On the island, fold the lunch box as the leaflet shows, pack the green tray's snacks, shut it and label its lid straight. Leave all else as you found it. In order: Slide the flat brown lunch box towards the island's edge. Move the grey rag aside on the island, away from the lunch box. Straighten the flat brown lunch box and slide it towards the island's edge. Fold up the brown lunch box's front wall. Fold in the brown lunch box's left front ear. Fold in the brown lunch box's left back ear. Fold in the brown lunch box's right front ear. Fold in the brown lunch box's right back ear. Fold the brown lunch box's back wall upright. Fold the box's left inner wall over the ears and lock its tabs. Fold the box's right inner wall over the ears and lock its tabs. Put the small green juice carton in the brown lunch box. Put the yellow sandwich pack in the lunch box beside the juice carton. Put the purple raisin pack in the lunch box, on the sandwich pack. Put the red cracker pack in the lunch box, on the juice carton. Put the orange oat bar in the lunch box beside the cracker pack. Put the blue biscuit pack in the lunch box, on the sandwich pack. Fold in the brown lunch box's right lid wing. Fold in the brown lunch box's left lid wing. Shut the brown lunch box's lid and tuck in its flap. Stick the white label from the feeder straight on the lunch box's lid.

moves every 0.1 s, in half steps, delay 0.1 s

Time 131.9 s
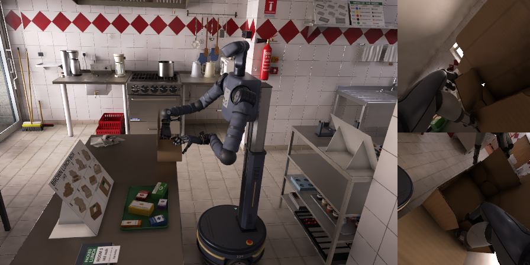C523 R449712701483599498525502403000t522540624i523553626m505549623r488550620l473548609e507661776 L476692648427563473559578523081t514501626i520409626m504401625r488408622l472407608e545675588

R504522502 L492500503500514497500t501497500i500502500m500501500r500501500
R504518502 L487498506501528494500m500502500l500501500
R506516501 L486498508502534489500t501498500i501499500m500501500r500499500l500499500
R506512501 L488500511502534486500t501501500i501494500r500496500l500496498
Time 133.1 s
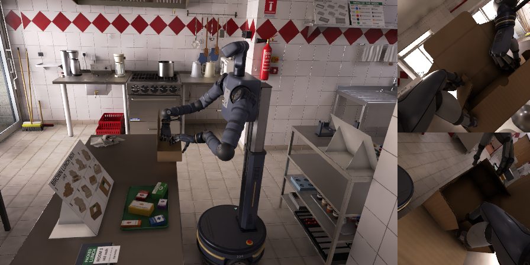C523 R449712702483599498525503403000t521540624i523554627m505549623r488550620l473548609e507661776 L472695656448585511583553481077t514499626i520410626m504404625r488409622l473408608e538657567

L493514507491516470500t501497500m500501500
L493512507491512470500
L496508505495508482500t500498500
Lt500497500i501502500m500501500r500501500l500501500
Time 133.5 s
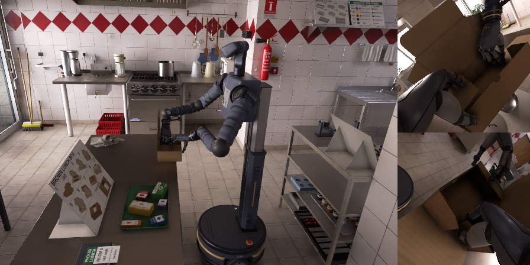C523 R449712702484599498525502403000t521540624i523554627m505549623r488550620l473548609e507661776 L472697657466593511589536471074t515497626i520410626m504405625r488410622l473408608e532652567

Li501503500
Lt500497500m500502500r500501500
Lt500497500i500504500r500502500l500501501
L498502501500500497500t500496500m500502500
R504510499 Li500504500
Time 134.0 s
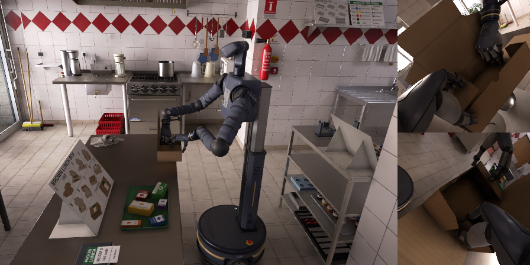C523 R449712702483599498525502403000t521540624i523554627m505549623r488550620l473548609e507661776 L472697657466593511589536471072t515495626i520410625m504407625r488412622l473410609e532652567

L497502500499500498500t500496500i501505500m500502500r500501500l500502500
Lr500501500
Lr500502500
Lt500495500i500505500m500502500l500501500
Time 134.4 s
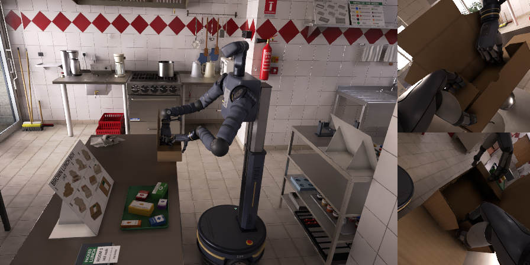C523 R449712702484599498525503403000t521540624i523554627m505549623r488550620l473548609e507661776 L472698657467594511589535471070t515495625i521412625m504408625r488413622l473412609e531652567

hold
Lr500501500
R504508499 Lt500494500m500502500r500502500l499501500
L498502501i500504500
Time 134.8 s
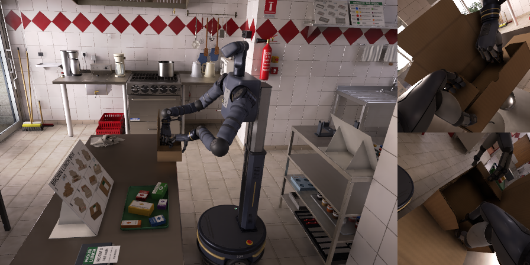C523 R449712702484599498525503403000t521540624i523554627m505549623r488550620l473548609e507661776 L472698657467594511589535471068t515494625i521413625m504409625r488415622l473413609e531652567

hold
Li500504500m500502500l500501500
R503506498 Li500504500r500501500
Lt500493500m500502500
Li500504500
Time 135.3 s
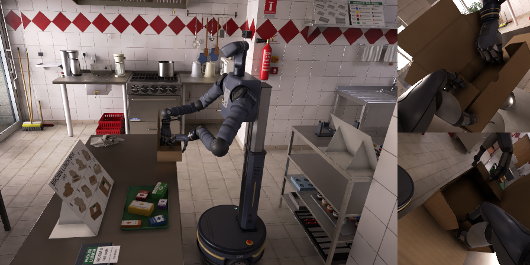C523 R449712702484599499525503403000t521540624i523554627m505549623r488550620l473548609e507661776 L472698657467594511589535471067t515494625i521415625m504410625r488417622l472415609e531652567

Lt500494500
Lt500496500i500502500l500501500
Rt498525488i496482492m500499499r500499500 Lt500497500m500501500
R503508498t499530485i496479490m500498498 L500502500499502498500t500499500i500500501m499500500r500498500l500498500
R503510498t499531484i495478490r500498500 L502502499499504496500t500502499i500495500m500498500r500493500l500493499e490488497
R503512498 L502502499498504494500t500506499i500491500m500495500r500489500l500490498
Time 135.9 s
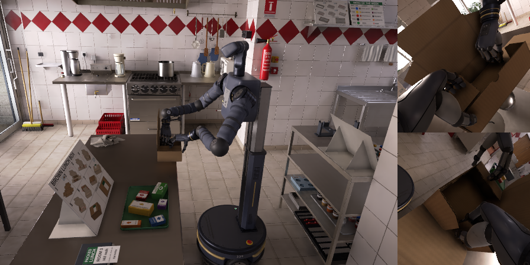C523 R450712702484599499525503403000t521541624i522554626m505548622r488549620l473548609e507661776 L472698657467594511589534470067t515495625i521415626m504411625r488416622l472414609e531651566

Rm500498499 L502504499498504494500i500492500l500495499
R503514498i497478490r501498499 L502504496499510496500t500507500i500491500m500492500r500492500l500495498
L501504492499516496500t500503500i500497500m501495500r500497500
L499502488498518494500t500505500i500495500m501492500r500495500l500494497
